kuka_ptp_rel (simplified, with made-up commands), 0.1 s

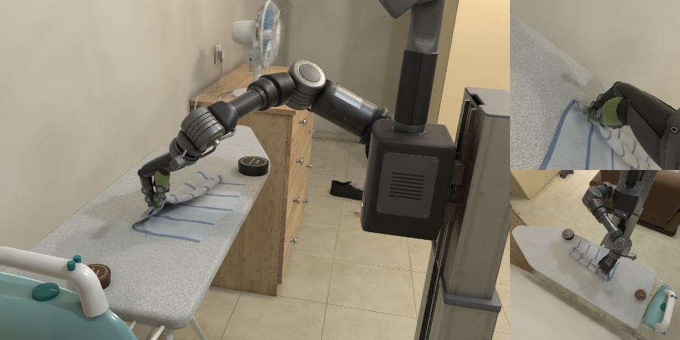R joints 120 1 65 75 87 73 -92, 562 104 940, 2 -2 -100, 97 -26 3, 0, tips 15 44 113, 25 55 111, 6 58 114, -11 51 111, -28 53 98. Torso joints 685. Camera 151 1045 1418, 19 -91 -37, -98 -22 4

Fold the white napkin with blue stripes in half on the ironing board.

PTP_REL {A1 0.13, A2 0.31, A3 -0.20, A4 2.92, A5 -1.17, A6 -1.23, A7 0.95}
